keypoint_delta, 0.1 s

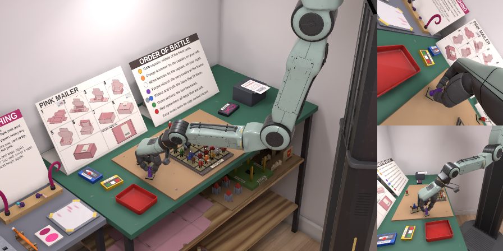R -159 1317 1702, 1 98 22, -92 -8 38, 1, tips 20 41 149, 22 70 150, 8 52 89, -14 49 79. Base. Camera 1370, -1 55 83, 100 1 0

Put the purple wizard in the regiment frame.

R500496501497499501505499497t501510497i502490497m500500497r500500497 B500500500
